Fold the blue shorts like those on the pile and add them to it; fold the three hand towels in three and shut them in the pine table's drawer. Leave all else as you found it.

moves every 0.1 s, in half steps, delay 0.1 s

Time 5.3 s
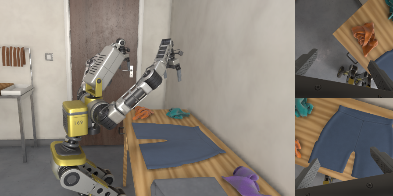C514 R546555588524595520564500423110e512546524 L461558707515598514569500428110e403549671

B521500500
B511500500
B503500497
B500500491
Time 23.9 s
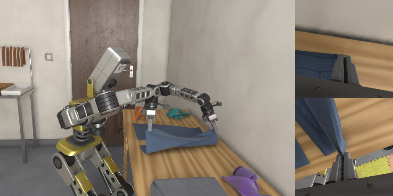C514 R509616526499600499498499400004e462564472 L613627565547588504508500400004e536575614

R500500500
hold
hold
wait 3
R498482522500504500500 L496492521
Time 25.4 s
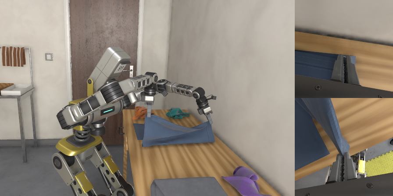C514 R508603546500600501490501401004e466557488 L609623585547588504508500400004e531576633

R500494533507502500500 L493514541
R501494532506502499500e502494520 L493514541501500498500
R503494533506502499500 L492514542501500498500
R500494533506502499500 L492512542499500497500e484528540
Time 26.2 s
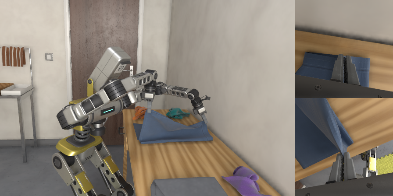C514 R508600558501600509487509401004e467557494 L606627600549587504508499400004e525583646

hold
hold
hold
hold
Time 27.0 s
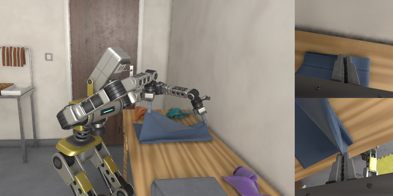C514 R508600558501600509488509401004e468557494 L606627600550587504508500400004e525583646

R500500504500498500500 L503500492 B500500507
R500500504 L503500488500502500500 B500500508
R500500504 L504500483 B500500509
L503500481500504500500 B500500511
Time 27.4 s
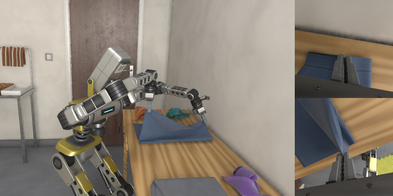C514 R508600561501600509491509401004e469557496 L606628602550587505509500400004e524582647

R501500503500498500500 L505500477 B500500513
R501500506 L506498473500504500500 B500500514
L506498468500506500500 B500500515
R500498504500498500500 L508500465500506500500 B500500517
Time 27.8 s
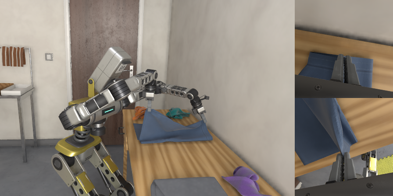C514 R508601565500600509496509400004e472557499 L605627604550587505510500401004e523581647

R500498504 L508500462500506500500 B500500518
L509500460500506500500 B500500519
R501500503 L509500456498508499500 B500500520
R501500503500498500500 L510500452498508499500 B500500521
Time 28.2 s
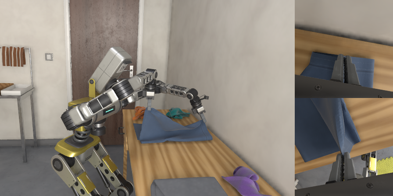C514 R508600572500600509504509400004e476557502 L605627605550587505511499401004e521580647

R500500504 L511500450500508500500 B500500522
L512500448500508500500 B500500523
R499500502 L511500445500510500500e517488461 B500500523
R499500502 L512500444500510500500 B500500524
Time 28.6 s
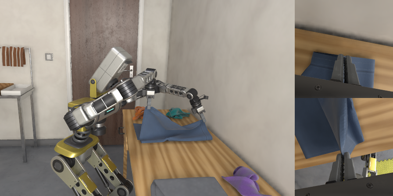C514 R507600577499600509510509401004e480557506 L605628606549587505511500401004e520579646

L512498441500510500500 B500500524
L513500439500510500500 B500500525
L513500439500510500500 B500500525
R499500502500498500500 L513500439500510500500 B500500524
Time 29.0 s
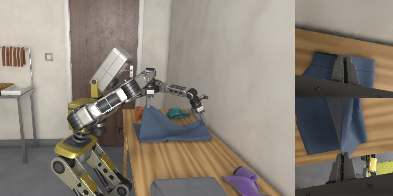C514 R506600583498600509518509402004e484557511 L605628606549587505511500401004e518578644

L514500438500510500500 B500500524
R500500500 L514500438500510500500 B500500524
L513498439499510497500 B500500524
L513498439499510497500e516494456 B500500523
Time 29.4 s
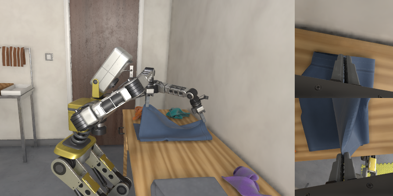C514 R504600589498600508525509404004e488557515 L605628606550587505511500401004e517579642

L513500439500508500500 B500500523
R501500498 L512500441500508500500 B500500522
R501500498 L512500444500510500500 B500500522
R501500498500502500500 L512498444500510500500 B500500521
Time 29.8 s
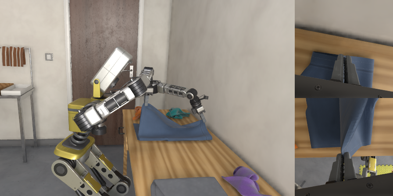C514 R503601594497600508532509406004e491557520 L605627606550587505511500401004e515579638

L511500445500508500500 B500500519
R499498497 L512502448500508500500 B500500518
R500498496 L511500450500508500500 B500500517
L508500453500508500500 B500500516
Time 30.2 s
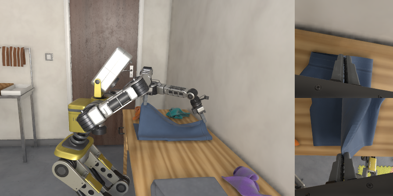C514 R501600598497600508536509407004e493557523 L605628604549587505511500401004e514581634

R501500498 L509498456500508500500 B500500515
R502500497500502500500 L509498460500506500500 B500500513
L508500462500506500500 B500500511
R502500497 L507502467501506498500 B500500510
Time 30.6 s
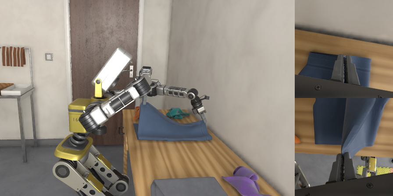C514 R500600600497600508539508408004e495557525 L606627602549587504509500400004e513582630

R502500497 L507500471 B500500509
R502500497500502500500 L504498474500504500500 B500500507
R500500496 L503500476500504500500 B500500505
R500500496 L503500481500504500500 B500500503
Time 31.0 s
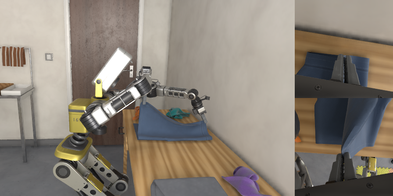C514 R499601601497600508540508409004e496557526 L606628600550587504508500400004e512583627

R502498497502502501500 L504500486
R502498497 L502500489500502500500
R500500496 L503500492
hold
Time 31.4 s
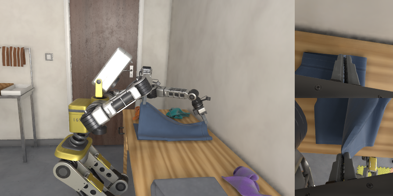C514 R500600600496600508539509408004e497557525 L606628599550587504507500400004e513584624

hold
hold
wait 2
R497512508502502501500 L499508513496502500500
R493526515503506502500 L497518527490502501500
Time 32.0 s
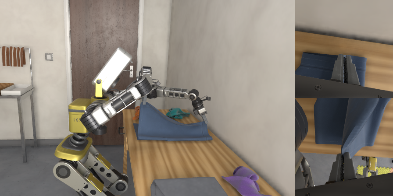C514 R499601601496600509539510408004e497557525 L606628599550587503507499400004e513584626

R493532519504506500500 L496522536487502501500
R494530517504506500500 L496522533490502501500
R494530517503506502500 L496522533490502501500
R494530517503508502500 L498522532488502500500
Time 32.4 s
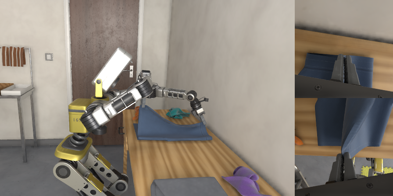C514 R498609605495599512533513407004e498560526 L605633607549587494505490401004e511587636

R495530516506508502500 L499522528490502501500
R494530513509506501500 L499524521493502500500
R495530511508504503500 L498526518493502500500
R495530511508504503500 L497526519493502500500
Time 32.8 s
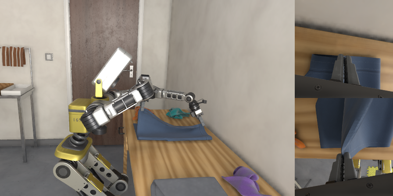C514 R497615608495598517529517406004e500563526 L605638611549586488504484401004e510590642

R497530512508506503500 L497526519493502500500
R496532510508506503500 L498524518493502500500
R496532510508506503500 L498526518493502500500
R495528511508506503500 L498524518493502500500
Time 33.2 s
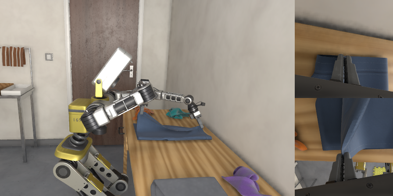C514 R496622610494597522525523406004e502566525 L605644616549586483503479402004e509594646

R497516508506504502500 L500514512
L500504504
hold
R500500500
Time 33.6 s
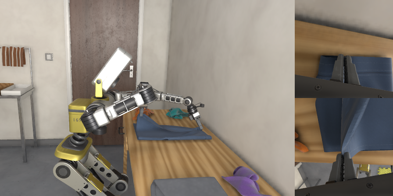C514 R496624611494597525523526406004e503567525 L604645617549585481502477403004e508596648

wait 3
L501502506
L501504510
L499506513
L499506513500498500526
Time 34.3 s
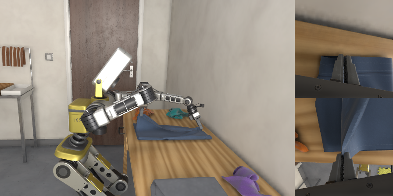C514 R496624611494597525523526406004e503567525 L604646618549585481502477403004e508596648

L499504513
L499502513500500500500
L499500513e496492507
L498500515
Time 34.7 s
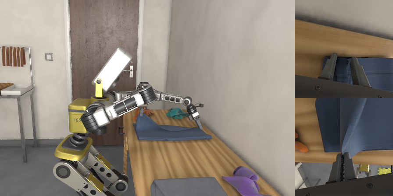C514 R496624611494597525523526406004e503567525 L604647621549585482503477403030e507596650

L498498515
L498496515500500500510
L496492517
L496488521502498501500
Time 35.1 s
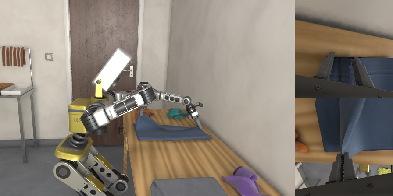C514 R496624611494597525523526406004e503567525 L604646625549585482503477403040e506595652

L494488525504498500500
L494488525504498500500
L495488523504498500500
L494484525506498502510
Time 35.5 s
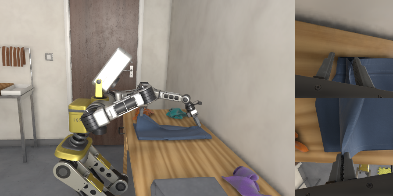C514 R496624611494597525523526406004e503567525 L602643630549586484505480402040e505593654

L483468527508496505500
L470452528509494508500
L463444529510494511500
L461444532511494512500
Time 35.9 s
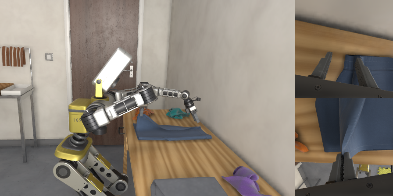C514 R496624611494597525523526406004e503567525 L598635636546589491508486401050e502588658

L462444530511494512500
L462444530511494512500e486460508
L463444529511496512500
L464448527511496512500
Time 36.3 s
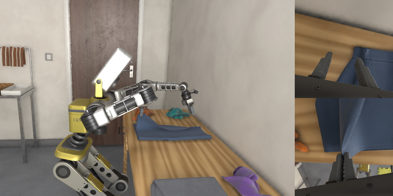C514 R496624611494597525523526406004e503567525 L589623642538593501513495401050e499580660

L477468518507496507500
hold
hold
hold
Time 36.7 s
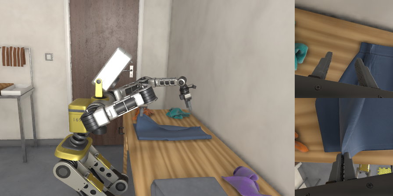C514 R496624611494597525523526406004e503567525 L585618645534594505516500401050e498577661

hold
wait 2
R501500498 L499500502 B500500502
L498500503 B500500504
R501500498500502500500 L496500510500498500500 B500500506
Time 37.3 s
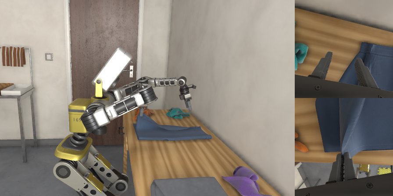C514 R496624611494597525523526406004e503567525 L585618646534594506516500401050e497578661

R502500497 L496500510 B500500508
R504500493500502500500 L494500510500498500500 B500500510
R505500492500502500500 L494500510 B500500512
R505500492500504500500 L495500511500498500500 B500500514
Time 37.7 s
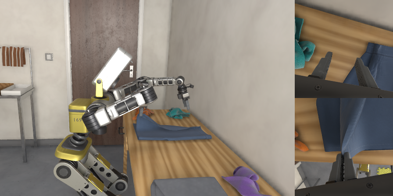C514 R495624612494597525525526407004e504567526 L581618653534594507520500402050e493578665

R506500490500504500500 L495500508 B500500516
R509500489500506500500e499492487 L495500508500498500500 B500500517
R510498488502506501500 L495500508 B500500518
R511498483500506500500 L496500507 B500500520
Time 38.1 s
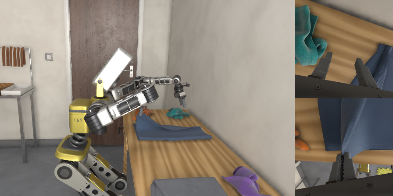C514 R494624613493597525526526407004e506566528 L574618664533594510527500404050e487578669

R512500481500506500500 L496500507500498500500 B500500521
R511500483500508500500 L496500507 B500500522
R513500483500508500500 L497500505 B500500523
R515500481500508500500 L498500503 B500500523
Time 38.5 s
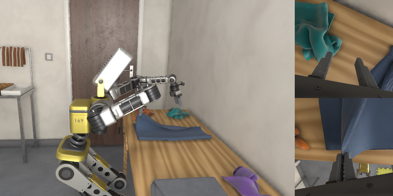C514 R494624614493597525527526407004e510565529 L567618674532594512534500406050e478578674

R516500479500508500500 L498500503 B500500523
R514500478500508500500 B500500524
R514500478500510500500 L497500501 B500500524
R514500478500510500500 L497500501500498500500 B500500524
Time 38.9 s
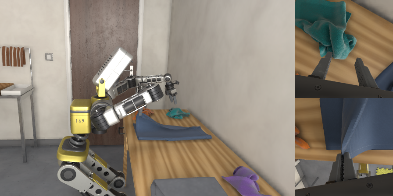C514 R493624614493597525527526407004e513565530 L558618684531594514540500409050e470578678

R516500479500508500500 B500500524
R516500479500508500500 B500500523
R516500479500510500500 L503500499 B500500522
R514498478500508500500 L504500498500502500500 B500500522
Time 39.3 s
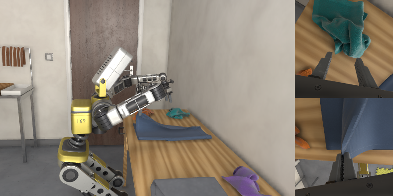C514 R493624614493597525527525407004e516564531 L549618694530594517548500412050e462578681

R514498478502508501500 L503500495 B500500521
R515500481500508500500 L502500497 B500500519
R515500481500508500500e501492479 L506500494 B500500518
R513500483500508500500e500490478 L506500494 B500500517
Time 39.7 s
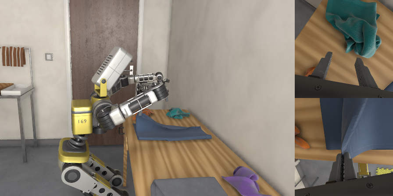C514 R494624614493597525527526407004e519563532 L542618699529594518552500415050e456578682

R511500483500506500500 L506500494500502500500 B500500515
R510500485500506500500 L505500496 B500500513
R510500485500506500500 L508500495 B500500511
R509500487500506500500 L509500494500502500500 B500500510
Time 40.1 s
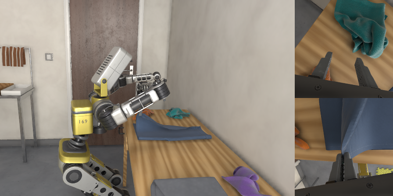C514 R494624613493597525526526407004e521562532 L538618703529594519555500416050e452578682

R509498489 L510500492 B500500508
R507500493500504500500 L507498493 B500500505
R504500493 L510498492500502500500 B500500503
R504500493502502501500 L510500492
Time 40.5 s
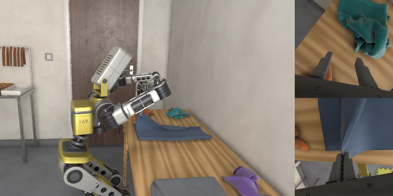C514 R495624613494597525525525407004e522562531 L538618703529594519555500416050e452578682

R503500495502502501500 L509502494500502500500
R502500497500502500500 L506500494
L505500496
L501500498
